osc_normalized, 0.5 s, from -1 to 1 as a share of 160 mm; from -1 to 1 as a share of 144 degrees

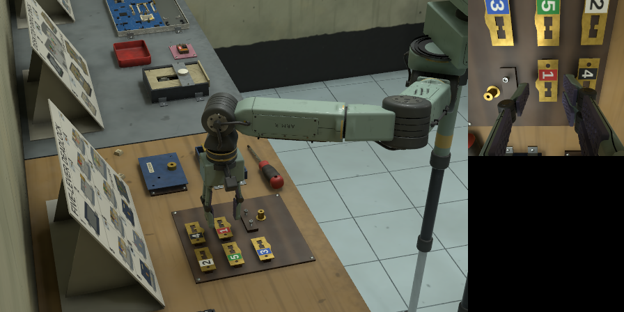R 769 201 45, 0 0 -100, 100 7 0, 47. Base. Camera 982 1520 1063, -15 -82 -55, -98 18 -1

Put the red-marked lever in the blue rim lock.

[0.005, -0.007, -0.125, 0.000, 0.000, 0.004, 0.50, 0.000, 0.000, 0.000]
